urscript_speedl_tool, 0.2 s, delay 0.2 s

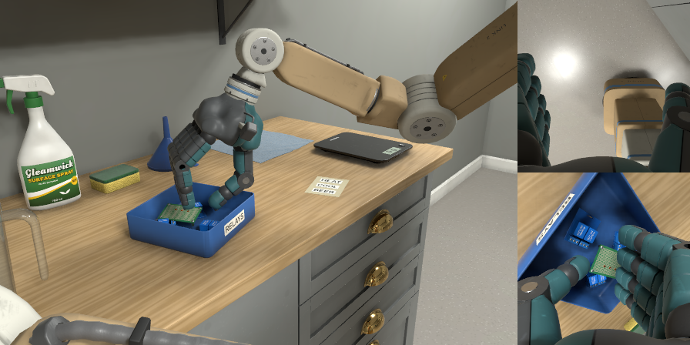R -112 312 727, -41 90 -13, -86 -44 -26, 34, tips 0 -32 180, 43 28 183, 14 28 183, -14 28 183, -43 28 183. L -123 394 112, 0 100 0, -3 0 100, 156, tips 0 97 180, 43 -93 183, 14 -93 183, -14 -93 183, -43 -93 183. Camera 382, -1 36 93, 100 3 0

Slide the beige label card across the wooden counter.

speedl(in_tool([-0.106, -0.130, -0.102, 0.11, -0.24, 0.52]), a=5) # right
rq_move(198) # right
set_thumb([0.000, 0.000, 0.000]) # right
set_index([0.000, 0.000, 0.000]) # right
set_middle([0.000, 0.000, 0.000]) # right
set_ring([0.000, 0.000, 0.000]) # right
set_little([0.000, 0.000, 0.000]) # right
speedl(in_tool([0.000, 0.000, 0.000, 0.00, 0.00, 0.00]), a=5) # left
rq_move(0) # left
set_thumb([0.000, 0.000, 0.000]) # left
set_index([0.000, 0.000, 0.000]) # left
set_middle([0.000, 0.000, 0.000]) # left
set_ring([0.000, 0.000, 0.000]) # left
set_little([0.000, 0.000, 0.000]) # left
